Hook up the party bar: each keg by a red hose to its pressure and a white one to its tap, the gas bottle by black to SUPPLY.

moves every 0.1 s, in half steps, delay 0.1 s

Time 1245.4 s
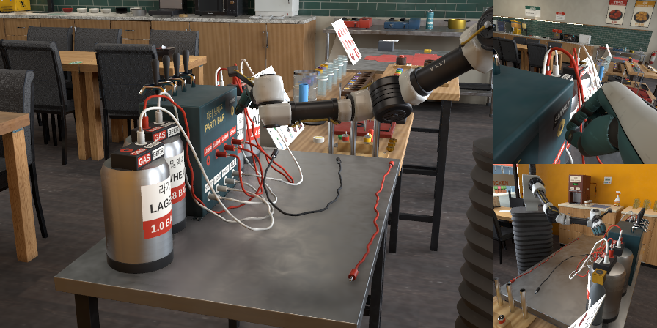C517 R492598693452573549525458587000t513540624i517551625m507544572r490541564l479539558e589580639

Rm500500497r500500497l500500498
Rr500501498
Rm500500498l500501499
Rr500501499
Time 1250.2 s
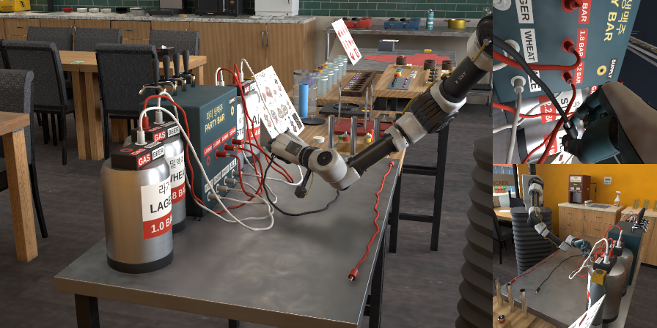C517 R519630690478535591421439504006t515531624i516561625m506544574r490540566l478539559e620590649

Rt499500500i500497500
Rt500504499i500495498m500500499r500500499
Rt501511497i501489496m500500497r500500497l501500497
Rt502516495i503486494
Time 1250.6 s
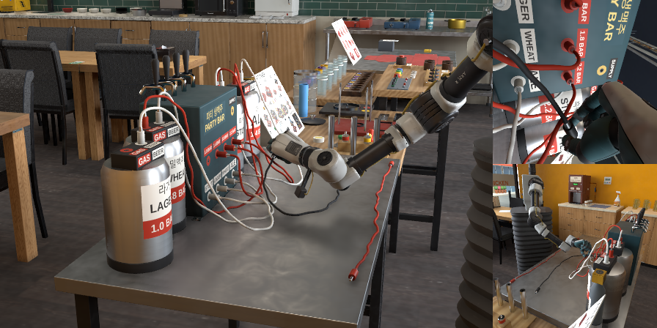C517 R519630690478535591421439504004t515532624i516558625m506544573r490540565l479539559e620590649

R502488496i502487495m500500497r500500497
R504480495t502516495i503486495m500500497r500500497l501500497
R506470494i502486495m500500497r500500497
R506466494m500500497r500500497
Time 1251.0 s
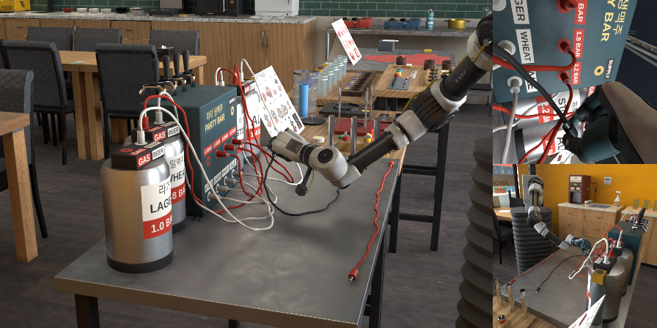C517 R519627689478535591421439504003t515533624i517559625m506544569r490540561l479539555e621587652

R504476495m500500497r500500497l500500498
hold
R502496499500500500500t502515495m500500497r500501498l500501498
hold
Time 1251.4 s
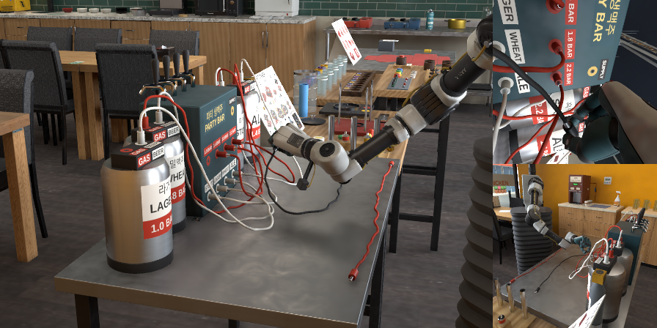C517 R520624689478536591420439504003t515533624i516559625m506544566r491540558l479540553e621585654

R501496497m500500497l500501499
R501494497m500501498r499501499l500501499
R499480496503500498500
R498460494510502493500
R492440488524504486500m500500499r500502499l500501499
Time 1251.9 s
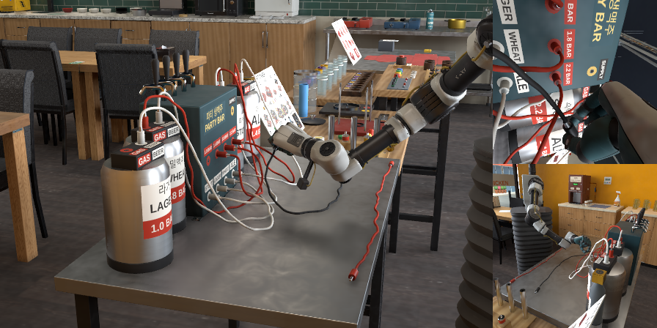C517 R520622689478534591420440503004t515533624i516559625m507545563r490541557l479541551e621582656

R488426482538504477500
R480416470543504471500
R476412461544504468500
R473410449544502468500
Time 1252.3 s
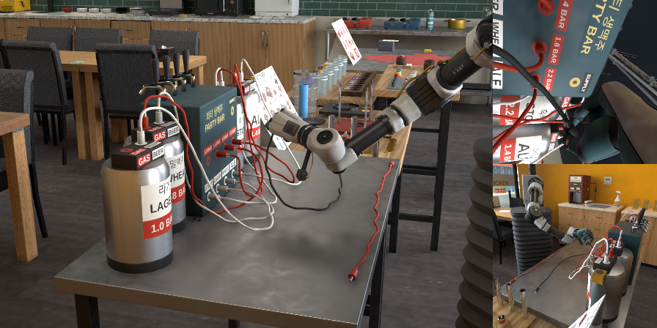C517 R517606684485512598410456491003t515533624i516559625m507545562r490543556l478542551e617578658

R470416438541498465500
R466426421539492462500
R466438407534486460500
R469456396526480461500
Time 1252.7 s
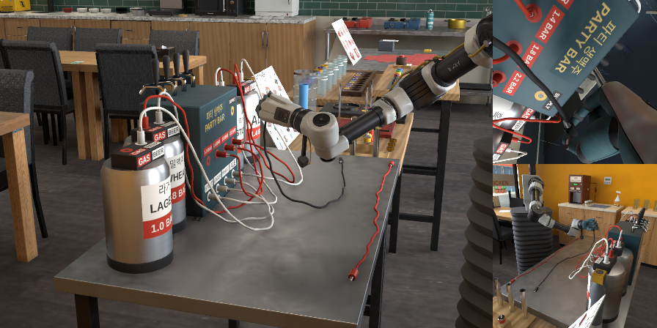C517 R510588670481487597403485479003t515533624i516559625m507545562r490543556l478542551e613577657

R470470390520474462500
R473480392515472468500
R479486404511472473500
R484490426507478481500
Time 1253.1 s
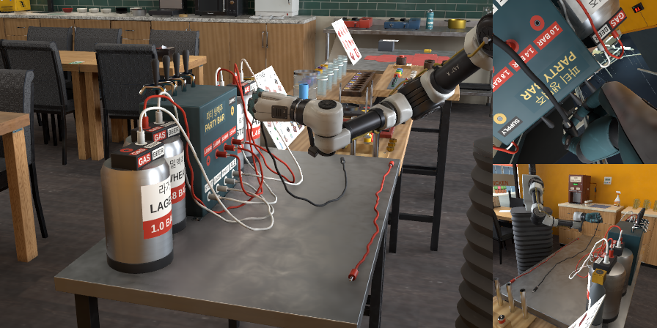C517 R503582647460481590408513462003t515533624i516559625m507545562r490543556l478542551e612585650

R489492452502484489500
R494496477501492494500
R500498493
hold
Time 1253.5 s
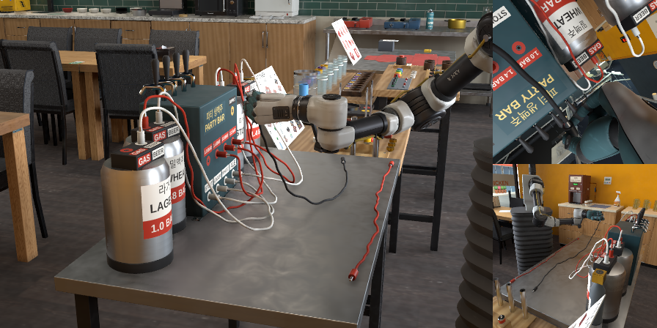C517 R500582638451483585414521454003t515533624i516559625m507545562r490543556l478542551e612588648

hold
hold
hold
B499498499
B497494498
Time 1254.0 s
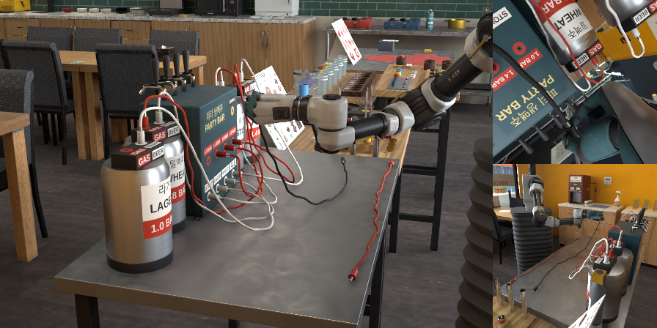C517 R500582639451483585414521454003t515533624i516559625m507545562r490543556l478542551e612588648

B495490497
B493485495
B491481493
B488478492
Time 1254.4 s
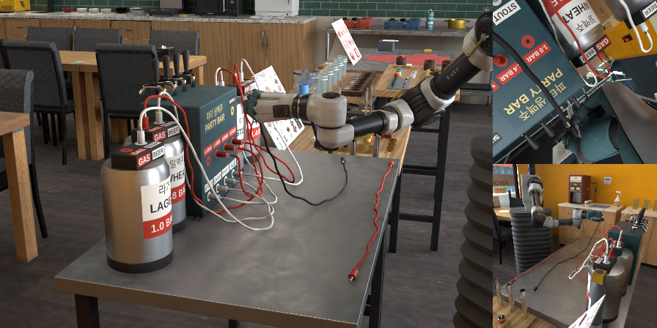C517 R501582648452483586413521455003t515533624i516559625m507545562r490543556l478542551e613588656

B486475491
B485472490
B484469489
B483466488
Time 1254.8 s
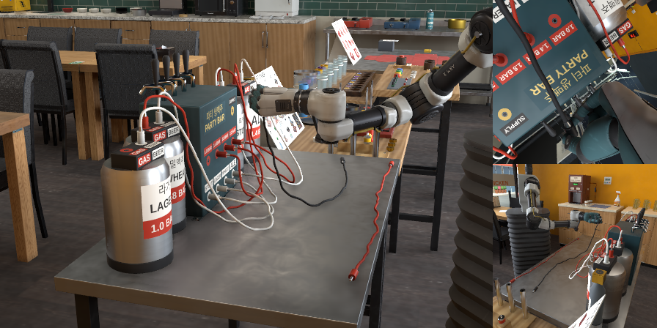C517 R505582666454483587412521458003t516533624i516559625m507545562r490543556l478542551e617588671

B482464488
B481463487
B480462486
B479461486
